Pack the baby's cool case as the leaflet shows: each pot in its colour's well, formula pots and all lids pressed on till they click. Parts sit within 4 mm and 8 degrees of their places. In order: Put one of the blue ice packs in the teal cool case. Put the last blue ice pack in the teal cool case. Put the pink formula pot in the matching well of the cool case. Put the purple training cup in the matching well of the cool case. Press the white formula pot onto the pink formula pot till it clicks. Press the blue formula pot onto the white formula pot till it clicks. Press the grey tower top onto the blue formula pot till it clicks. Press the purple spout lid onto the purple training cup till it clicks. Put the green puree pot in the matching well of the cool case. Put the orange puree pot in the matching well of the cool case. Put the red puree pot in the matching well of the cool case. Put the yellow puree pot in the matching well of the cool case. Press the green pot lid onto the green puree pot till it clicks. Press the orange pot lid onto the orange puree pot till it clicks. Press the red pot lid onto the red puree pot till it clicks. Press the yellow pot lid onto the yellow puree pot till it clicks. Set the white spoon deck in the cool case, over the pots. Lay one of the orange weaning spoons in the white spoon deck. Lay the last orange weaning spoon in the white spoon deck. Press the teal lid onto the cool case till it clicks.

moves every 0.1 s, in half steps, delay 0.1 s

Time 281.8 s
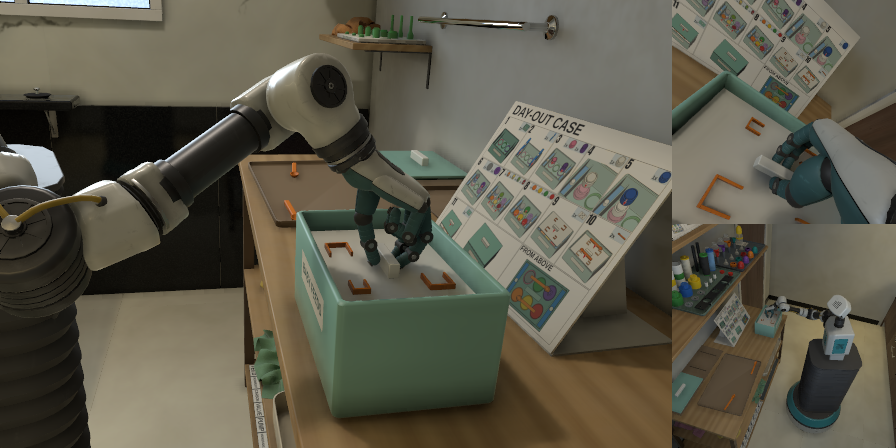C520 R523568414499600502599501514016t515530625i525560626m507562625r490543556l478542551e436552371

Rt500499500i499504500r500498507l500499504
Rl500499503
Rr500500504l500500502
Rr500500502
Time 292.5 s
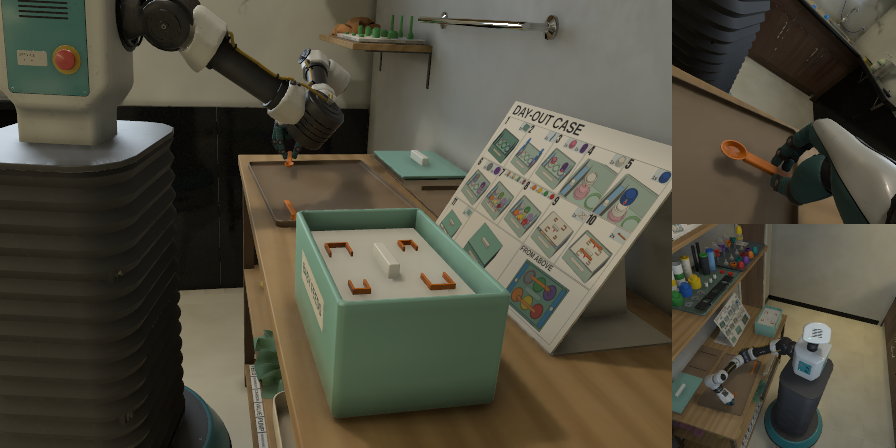C520 R479587626499600500400499503008t515534625i524556626m506558625r490541558l479540553e496550549

R461482488501524502500
R479490493501514502500
hold
R498498499
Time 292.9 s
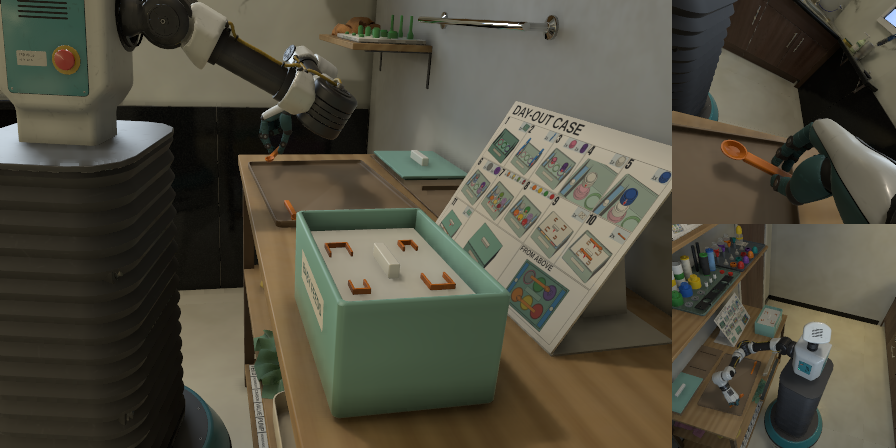C520 R470584623499600500403499523008t515534625i524556626m506558625r490542558l478541552e502543542

hold
R498496499
B500500497
B499501491
B498501484
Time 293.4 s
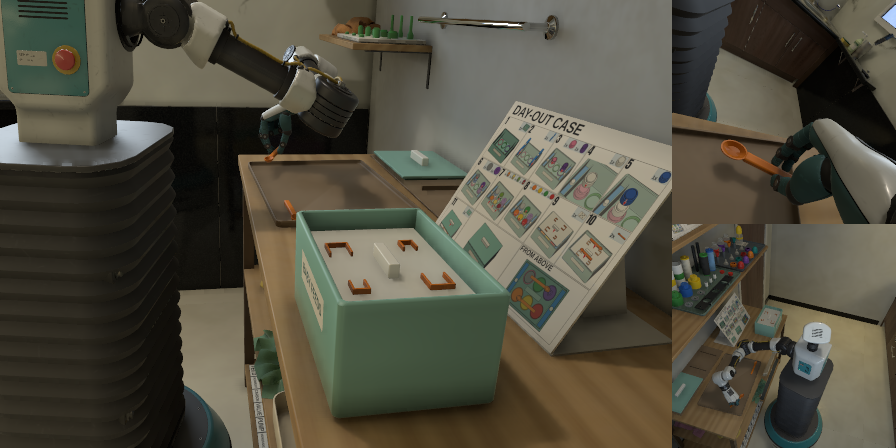C520 R470584623498600501403498523008t515534625i524556626m506558625r490542558l478541552e502543541

B497501476
Rt502510497i498494498m500497499r500501500 B497502469
B496503463
B495503457
